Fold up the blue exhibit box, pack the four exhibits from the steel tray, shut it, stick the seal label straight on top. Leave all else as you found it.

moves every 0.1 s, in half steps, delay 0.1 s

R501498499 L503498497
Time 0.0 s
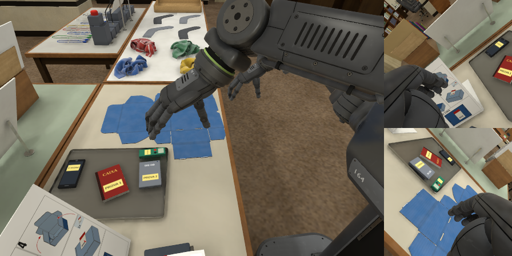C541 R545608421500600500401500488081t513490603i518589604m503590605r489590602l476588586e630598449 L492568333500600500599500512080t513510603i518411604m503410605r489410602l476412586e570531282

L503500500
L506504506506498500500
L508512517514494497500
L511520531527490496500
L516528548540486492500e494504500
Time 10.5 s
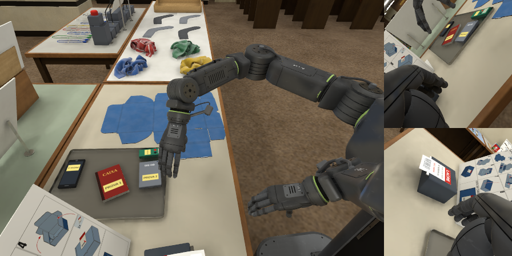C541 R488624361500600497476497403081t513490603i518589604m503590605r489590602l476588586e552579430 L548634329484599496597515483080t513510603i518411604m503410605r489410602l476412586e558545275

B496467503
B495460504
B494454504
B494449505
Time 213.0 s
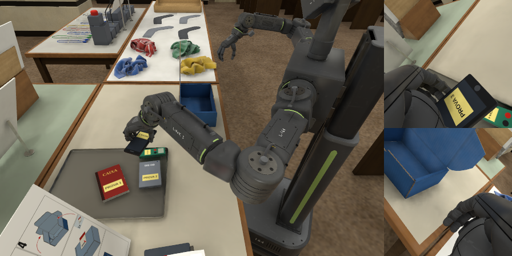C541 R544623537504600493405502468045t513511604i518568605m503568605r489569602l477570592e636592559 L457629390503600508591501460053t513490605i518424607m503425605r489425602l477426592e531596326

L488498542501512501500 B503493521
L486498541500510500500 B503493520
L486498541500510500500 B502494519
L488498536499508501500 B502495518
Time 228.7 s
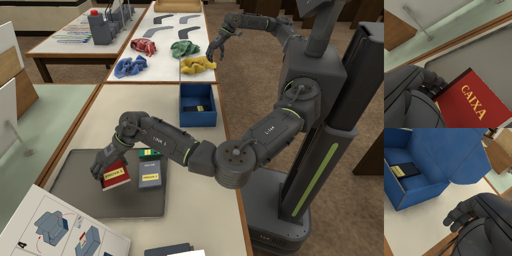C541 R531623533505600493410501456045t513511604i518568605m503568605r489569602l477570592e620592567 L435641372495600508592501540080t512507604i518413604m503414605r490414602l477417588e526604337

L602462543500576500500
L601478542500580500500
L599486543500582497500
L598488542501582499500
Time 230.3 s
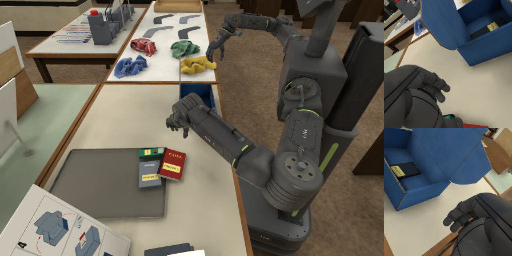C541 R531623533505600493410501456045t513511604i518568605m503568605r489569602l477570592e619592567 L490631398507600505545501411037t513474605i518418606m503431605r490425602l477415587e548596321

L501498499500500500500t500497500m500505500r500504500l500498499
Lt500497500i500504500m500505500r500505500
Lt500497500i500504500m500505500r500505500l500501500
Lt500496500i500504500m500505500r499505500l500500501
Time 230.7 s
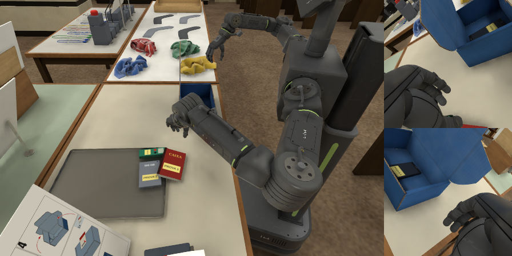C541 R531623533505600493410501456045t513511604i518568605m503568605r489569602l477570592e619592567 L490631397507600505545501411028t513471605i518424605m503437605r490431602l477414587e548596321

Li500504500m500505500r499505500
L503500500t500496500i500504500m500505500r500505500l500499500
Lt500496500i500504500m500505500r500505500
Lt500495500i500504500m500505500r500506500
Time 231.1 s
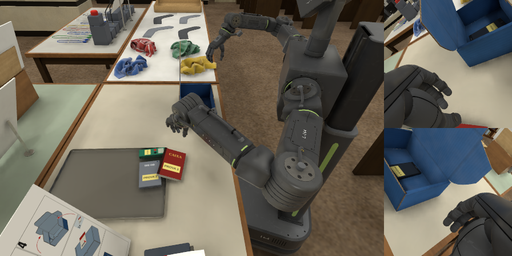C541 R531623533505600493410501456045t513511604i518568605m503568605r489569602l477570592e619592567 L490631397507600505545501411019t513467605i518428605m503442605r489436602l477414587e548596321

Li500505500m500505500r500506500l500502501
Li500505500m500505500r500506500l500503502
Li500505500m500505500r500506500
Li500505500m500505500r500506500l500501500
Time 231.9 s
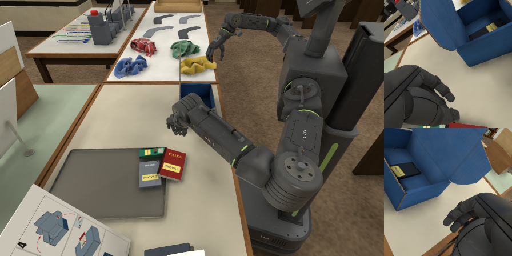C541 R531623533505600493410501456045t513511604i518568605m503568605r489569602l477570592e619592567 L491631397507600505545501411003t513463605i518441606m503455606r490450603l476422590e548596321

L486518483504456504500t500518500i500495500m500482500r500487500l500509501
L482526476504440507500t500521500i500486500m500481500r500484500l501495499
L479528473505434509500t500520500i500483500m500481500r500482500l501489500
L479528473507432510500t500520499i500482499m500484500r500485501l501487498
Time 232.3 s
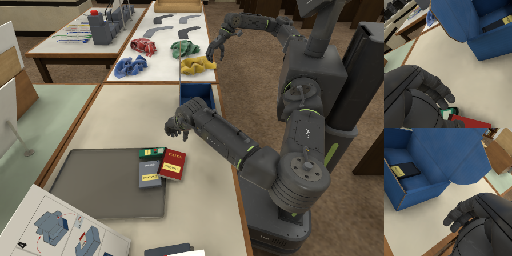C541 R531623533505600493410501456045t513511604i518568605m503568605r489569602l477570592e619592567 L488634395503600508565504424036t513484605i518435606m503435606r490436602l476432592e553594319

L479528473507432510500t500519499i500482499m500482499r500482500l500488496
L481530474507432510500t500519498i500482498m500482499r500482499l500488495
L481530474505432509500t500516496i500483495m500481496r500480495l500485492
L478530474505432509500t498515494i500487494m500486495r500487496l500487492
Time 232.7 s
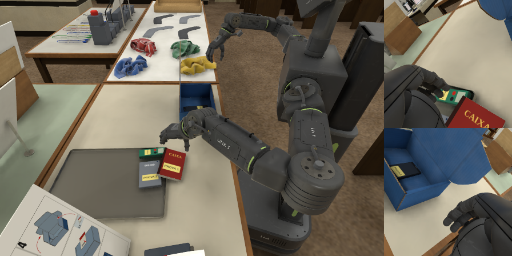C541 R531623533505600493410501456045t513511604i518568605m503568605r489569602l477570592e619592567 L484639391494599511588510454080t513508604i518412604m503413605r489414602l477418589e556592318

L479526475507436507500t499510495i500492495m500491495r500491495
L486518483506454506500t500506496i500494496m500495497r500495497
Lt501503498i500496497
Li500497497r500498499l499497498
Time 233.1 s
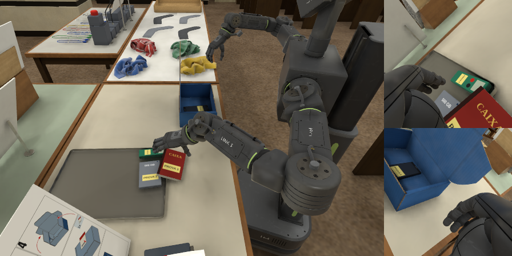C541 R531623533505600493410501456045t513511604i518568605m503568605r489569602l477570592e619592567 L481643387488599511598514484080t512520599i517404601m503401600r489402597l478409583e555593318

Lt500500499i500497497
L500500500499500501500i500497497l499497498
Li500497497l499497497
Li501497497
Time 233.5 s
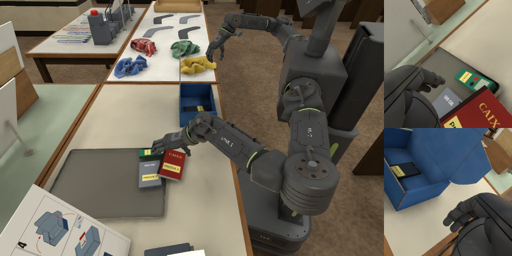C541 R531623533505600493410501456045t513511604i518568605m503568605r489569602l477570592e619592567 L481643387487599511598515486080t512520598i517404601m503401600r489401597l477406581e555594318

L501498499i501497497
L503514500501500504500i501497497l500497498
L503540500501500510500i500497497
L506560500503500511500i500497497
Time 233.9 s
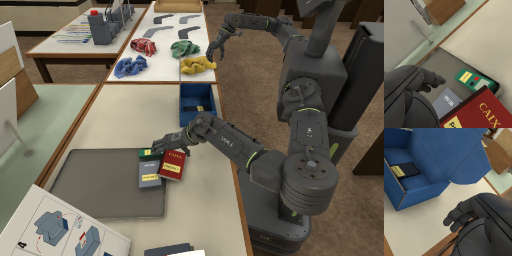C541 R531623533505600493410501456045t513511604i518568605m503568605r489569602l477570592e619592567 L480645387485598511598517486080t512520598i518404601m503401600r489400597l477404580e555594318

L506568500503500511500i500497497
L506558500i500497497
L503544500i500497497
L503526500500500503500i500497497
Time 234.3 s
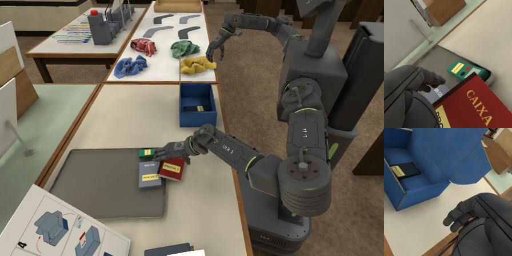C541 R531623533505600493410501456045t513511604i518568605m503568605r489569602l477570592e619592567 L481655387480597512597522486080t512520598i517404601m503401600r489400597l477403579e554595319

L501514499i500497497
Li500497497
Li500497497
Li500497497
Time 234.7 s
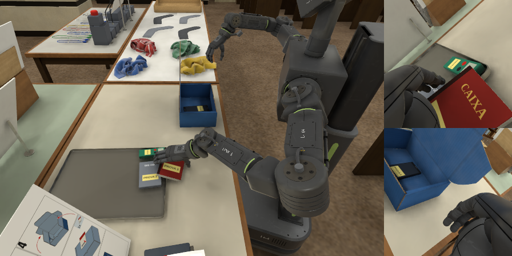C541 R531623533505600493410501456045t513511604i518568605m503568605r489569602l477570592e619592567 L481657387479597512596522486080t512520598i517404601m503401600r489400597l477403579e553596319

Li501497497
Lt500498502i501506503m500503502r500503502l500503503
Lt500496503i500511504m500505503r500505503l500505504
Lm500505503
Lt500497502i500501501m500505503r500505503l500504503
Lt500497502m500505503r500504503l500504503
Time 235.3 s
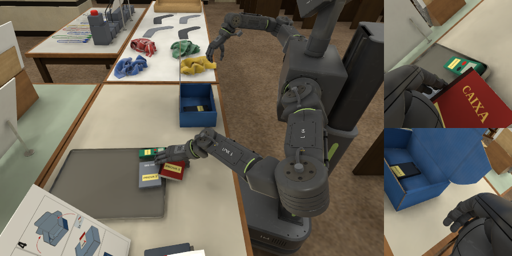C541 R531623533505600493410501456045t513511604i518568605m503568605r489569602l477570592e619592567 L481657387479597512596522486080t512517600i517417606m503405603r489405599l477408583e553596319

Lt500500499m500505502r500504503l500505503
Lt500502499m500505502r500505501l500505503
Lm500505500r500507500
Lm500505500l500501501
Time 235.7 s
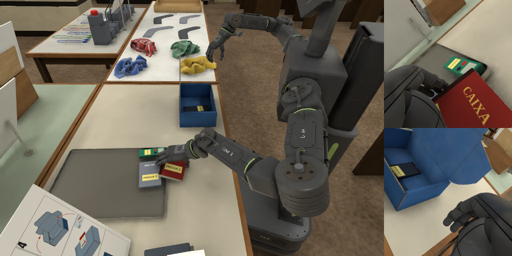C541 R531623533505600493410501456045t513511604i518568605m503568605r489569602l477570592e619592567 L481657387479597512597522486080t512517600i518413605m503411605r490411602l477413586e553596319

Lm500505500r500505500
Lm500506500r500506500
Lm500505500r500506500l500502501
Lm500505500r500506500l500503502
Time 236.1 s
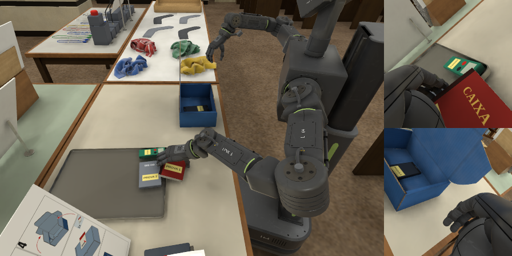C541 R531623533505600493410501456045t513511604i518568605m503568605r489569602l477570592e619592567 L481657387479597512597522486080t512518600i518413605m503418605r490418602l476414587e553596319

Lm500505500r500506500
Lm500505500r500506500l500502501
Lm500505500r500501500l500504502
Lt500495502i500501500m500500501l500504502
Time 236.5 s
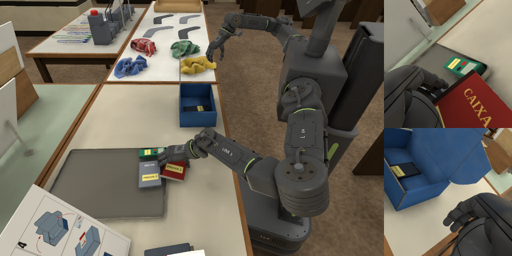C541 R531623533505600493410501456045t513511604i518568605m503568605r489569602l477570592e619592567 L481657387479597512597522486080t513520599i518413605m503423605r489424602l477418589e553596319

Lt500481507i500505502m500501500
Lt500473508i500510503m500504500r500501500
Lt500469507i500511502m500509499r500505501
Lt499473505m500512499r501507501
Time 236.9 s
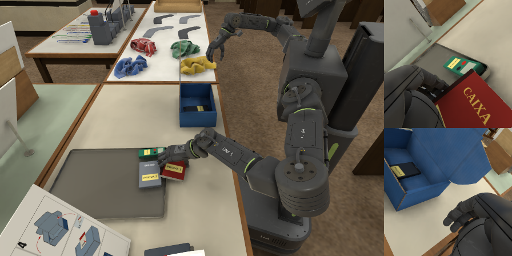C541 R531623533505600493410501456045t513511604i518568605m503568605r489569602l477570592e619592567 L481657387479597512597522486080t513514602i518418606m503420605r489421602l477421590e553596319

L500500500t499475505r501508501
Lm501513499r501507500
Lt498475505
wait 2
L501478501500502500500
L504454502500506497500
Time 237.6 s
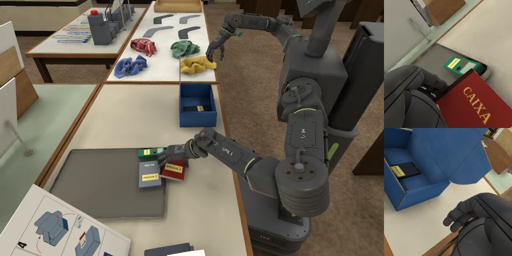C541 R531623533505600493410501456045t513511604i518568605m503568605r489569602l477570592e619592567 L481657387480597512597522486080t513514602i518419607m503421605r490421602l477421590e553596319

L507430504496522490500
L512420510495538483500
L519422517492554480500t497476504m500512499
L523428525493562481500
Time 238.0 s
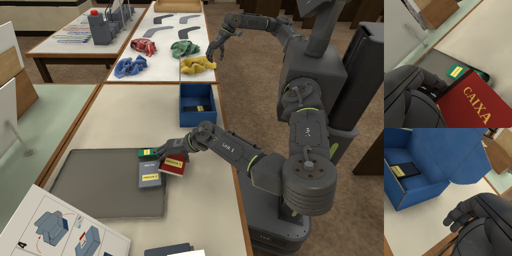C541 R531623533505600493410501456045t513511604i518568605m503568605r489569602l477570592e619592567 L482647388487599511595515474080t513514602i518420607m504421605r490421602l477421590e556592318

L530438529495568486500
L533450532495570489500
L537460533496570493500
L539466535497570494500
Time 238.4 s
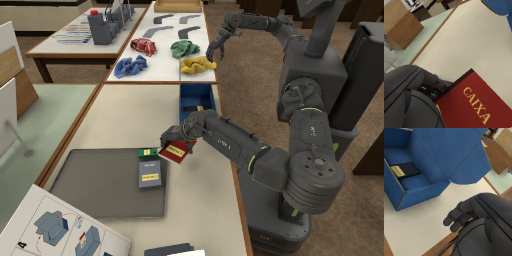C541 R531623533505600493410501456045t513511604i518568605m503568605r489569602l477570592e619592567 L488637393501600509577505437080t513514602i518420607m503421605r490421602l477421590e555592318

L544472541497570494500
L551474548497570494500
L562476562497570497500
L572478578497570497500t497477504r500507501
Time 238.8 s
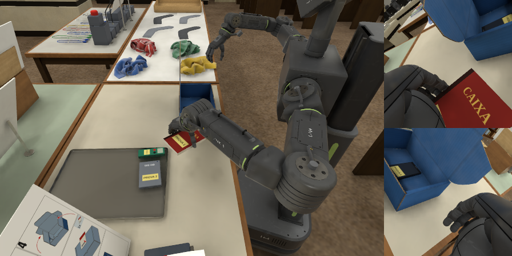C541 R531623533505600493410501456045t513511604i518568605m503568605r489569602l477570592e619592567 L494634399506600506552502415080t513514602i518420607m503421605r490421602l477421590e550595320

L581482597499566499500e428534535
L586486614499558499500e415536548
L576492632500548500500
L557494644501536499500
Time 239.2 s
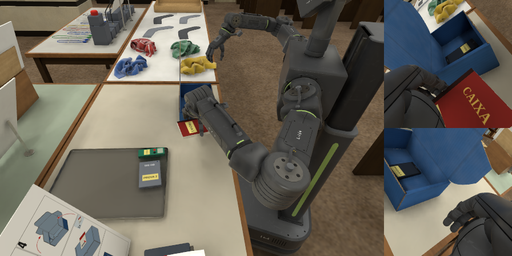C541 R531623533505600493410501456045t513511604i518568605m503568605r489569602l477570592e619592567 L506631414508600503520501402080t512514602i518420607m503421605r489421602l477421590e538600327

L529498658501524499500t497478504m501512499r501506500
L505498664
L490500667e392528653
L482500667503502500500
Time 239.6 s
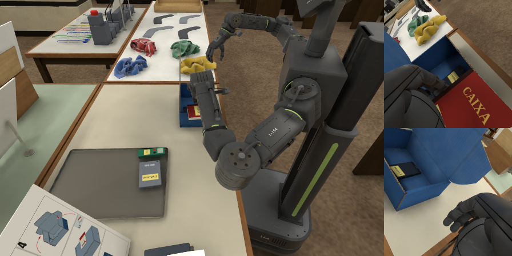C541 R531623534505600493410502456045t513511604i518568605m503568605r489569602l477570592e619592567 L510631440509600501506501400080t512514602i518420607m504421605r490421602l477421590e518608348

L479500666
L478508659
L481534628t498479504
L487564590
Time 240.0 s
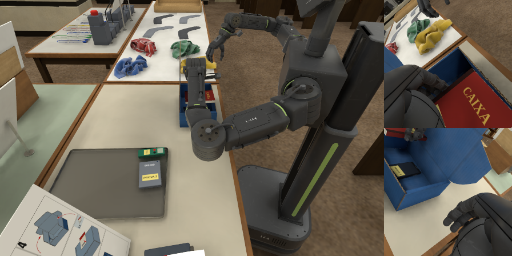C541 R531623534505600493410502456045t513511604i518568605m503568605r489569602l477570592e620592567 L507632466510599502505501400080t512514602i518420607m504421605r490421602l477421590e507610373

L492594549
L497606520
L498596504
L500576497501500501500e510532493
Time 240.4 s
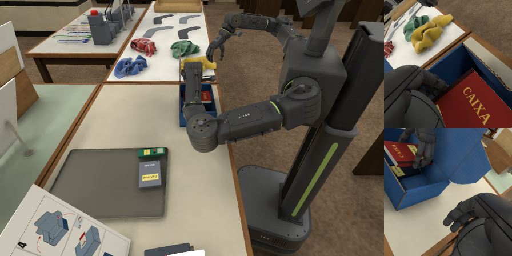C541 R531623534505600493410501456045t513511604i518568605m503568605r489569602l477570592e620592567 L505648475509600502505502400080t512514602i518420607m504421605r490421602l477421590e508617378

L500550497
L500534497
L500520497t499480504i499508501
L500514497
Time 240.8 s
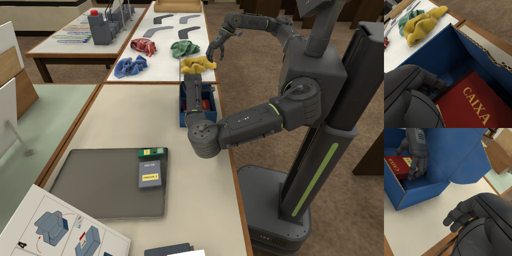C541 R531623534505600493410501456045t513511604i518568605m503568605r489569602l477570592e620592567 L505654475509600502505502400080t512514602i518420607m504421605r490421602l477421590e509620377

hold
hold
hold
hold
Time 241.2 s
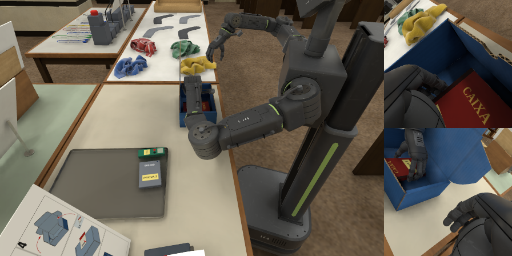C541 R531623534505600493410501456045t513511604i518568605m503568605r489569602l477570592e620592567 L505656475509600502505502400080t513514602i517420607m504421605r490421602l477421590e509621377

hold
hold
hold
L502498496
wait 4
L501500499t499490503i500504501m500506500r500503500
L501502499t500499500i500501500m500501500r500500501
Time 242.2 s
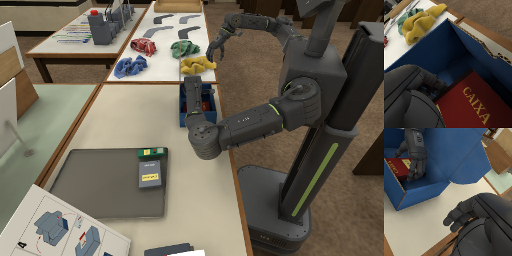C541 R531623534505600493410501456045t513511604i518568605m503568605r489569602l477570592e620592567 L505656475509600502505502400080t513514602i517420607m504421605r490421602l477421590e509621377

Lt500501499i500499500m500499500r500499500l500499500
L501492499t500501499i500498500m500498500r500498500l500498499
L503456497t500502499i500498500m500498500r500498500l500497499
L504412496t500502498i500498499m500497500r500497500l500496498
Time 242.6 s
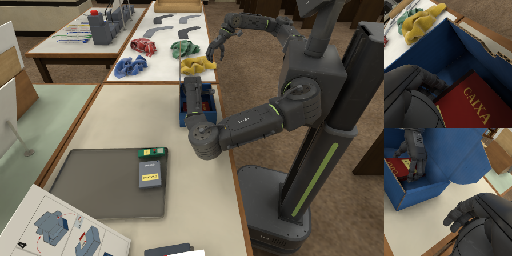C541 R531623534505600493410501456045t513511604i518568605m503568605r489569602l477570592e620592567 L505656475509600502505502400080t513516600i517417606m504419605r490420602l477421590e509620377

L507380490t500504498i500491496m500490499r500492499l500494497
L509372475t500501499m500488497r500487497l500490494
L514398434t500498501i500492497
L517432387t500496502i500496498m500495498l499492495e519462401
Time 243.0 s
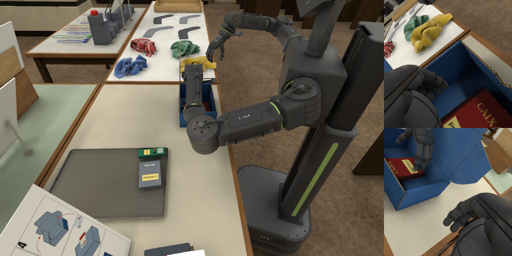C541 R531623534505600493410501456045t513511604i518568605m503568605r489569602l477570592e620592567 L506638473509600503505502400080t513520599i517410603m503409604r489409601l477415587e507612375

L520464351
L522480332499498499500i500499499
L522490327i500499500
L520494326496496498500
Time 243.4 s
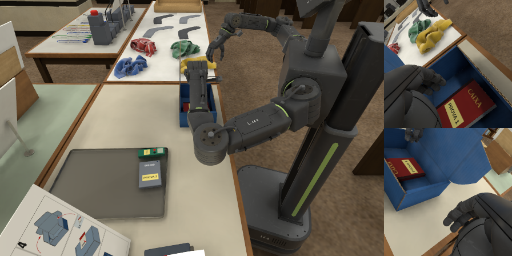C541 R531623534505600493410501456045t513511604i518568605m503568605r489569602l477570592e620592567 L509631450508600503506503400080t513515601i518407602m503406603r489406600l477412585e516608351

L507496328496488498500l500497498
L487496330497478500500
L456498338497462500500
L430498348499446499500l499497498
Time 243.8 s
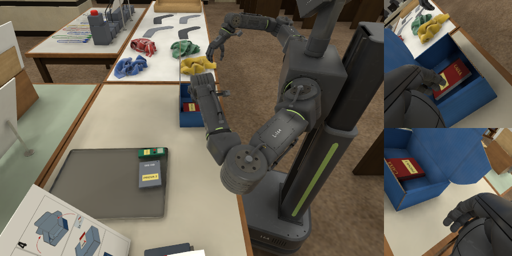C541 R531623533505600493410501456045t513511604i518568605m503568605r489569602l477570592e620592567 L509630423508600503514502401080t513515601i518407602m503406603r489406600l477410585e536601328

L414500366499434499500l499497498
L411502383499428499500l499497498
L412504402497426500500
L417506416497424500500
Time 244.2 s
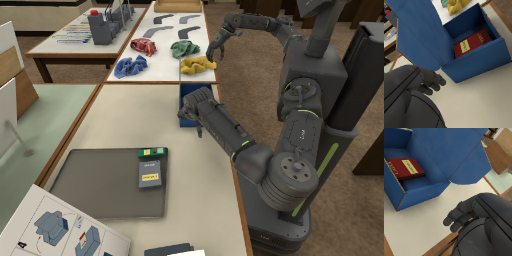C541 R531623533505600493410501456045t513511604i518568605m503568605r489569602l477570592e619592567 L496630402507600506547502412080t513515601i518407602m503406603r489406600l476407583e550595320

L422508430499422501500
L425508439499422501500
L429508446499422501500
L430508450499422501500
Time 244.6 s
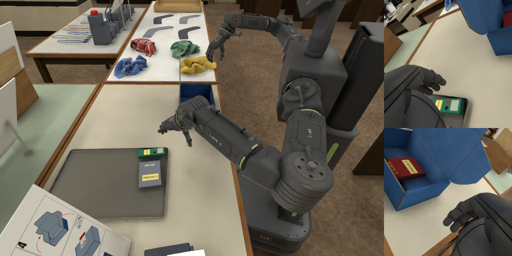C541 R531623533505600493410501456045t513511604i518568605m503568605r489569602l477570592e619592567 L482632390505600508582501443080t513515601i518407602m504406603r489406600l476407582e551594320

L432508452499422501500
L432508455499424501500
L432510455499424501500
L433518456500424503500
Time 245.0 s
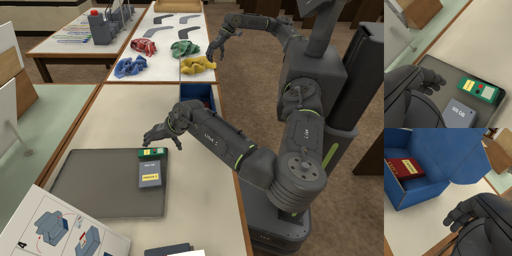C541 R531623533505600493410501456045t513511604i518568605m503568605r489569602l477570592e619592567 L472633383502600509597500477080t513515601i518407602m504406603r489406600l476407582e547597321

L441544462500434503500
L454566469499446501500
L472560480499466501500
hold
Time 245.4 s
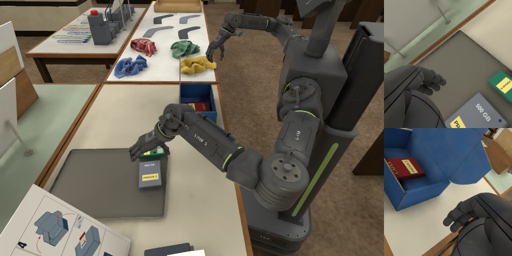C541 R531623533505600493410501456045t513511604i518568605m503568605r489569602l477570592e620592567 L463640377498600509599500512080t513516601i518407602m504406603r489406600l476407582e542601324

hold
hold
hold
hold
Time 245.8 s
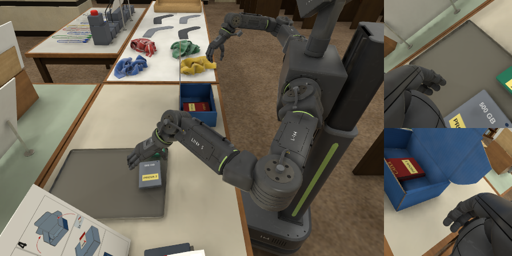C541 R531623533505600493410501456045t513511604i518568605m503568605r489569602l477570592e620592567 L462643376497600509598501517080t513516601i518407602m504406603r489406600l476407582e542601324

hold
hold
L501500501
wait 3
L494528500e494502503
L489554500e490508507
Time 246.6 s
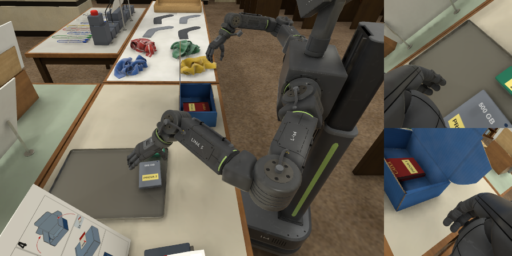C541 R531623533505600493410501456045t513511604i518568605m503568605r489569602l477570592e619592567 L462643377497600509598501517080t513516601i518407602m504406603r489406600l476407582e542602325

L489572500
L494570500
L499556499
L501540499
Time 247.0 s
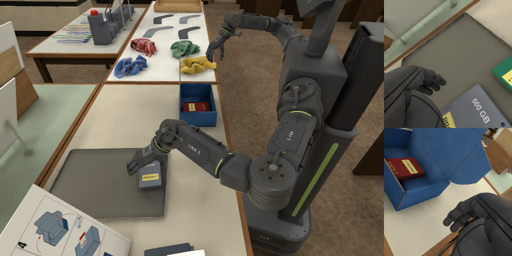C541 R531623533505600493410501456045t513511604i518568605m503568605r489569602l477570592e620592567 L460654377498600509598501517080t513516601i518407602m504406603r489406600l476407582e540604326

hold
L501510499
hold
hold
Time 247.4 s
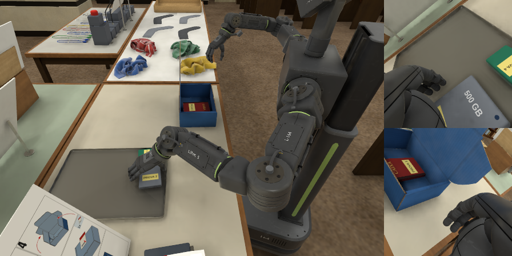C541 R531623533505600493410501456045t513511604i518568605m503568605r489569602l477570592e620592567 L460658376497600509599501517080t513516601i518407602m504406603r489406600l476407582e540604326

hold
Lt500497502i500503502m500502502r500502501l500506504
Lt500495503i500505503m500504503r500504503l500508505
Lt500494503i500506503m500505503r500504502
Lt500493502i500506502m500506501r500505501
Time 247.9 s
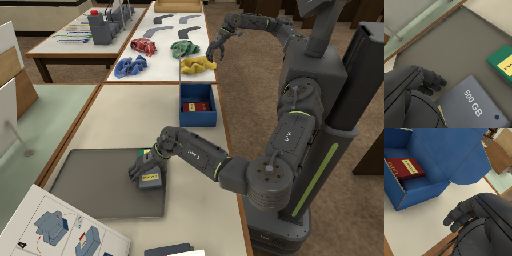C541 R531623533505600493410501456045t513511604i518568605m503568605r489569602l477570592e620592567 L460658376497600509598501517080t513513602i517410604m504408605r490408601l476413586e540604326

Li500504501m500506500r500506500l501500500
Lt500499500i500505500r500506500
Lt500501500i500501500m500505500r500506500l500496498
Li500499499m500505500r500506500
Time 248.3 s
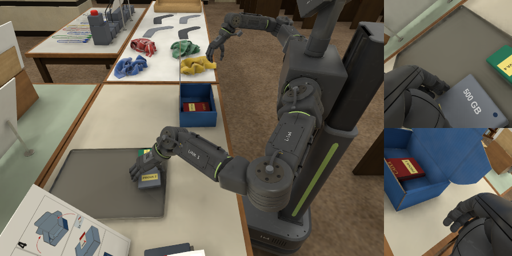C541 R531623533505600493410501456045t513511604i518568605m503568605r489569602l477570592e620592567 L460658376497600509598501517080t513509603i517419607m504415605r490415602l477414587e540604326

Li500493498m500505500r500506500
Lm500505500r500506500
Lm500505500r500506500
Lm500505500r500501500
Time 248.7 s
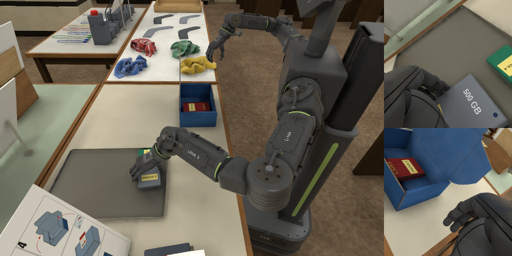C541 R531623533505600493410501456045t513511604i518568605m503568605r489569602l477570592e620592567 L460658376497600509598501517080t513510603i517415606m504421605r490422602l476411585e540604326

Lm500505500
Lm500501500
Lt500492502i500503501m500502500r500501500l500501501
Lt500483504i500507502m500503500r500503500
Lt500477504i500511503m500506500l500502501
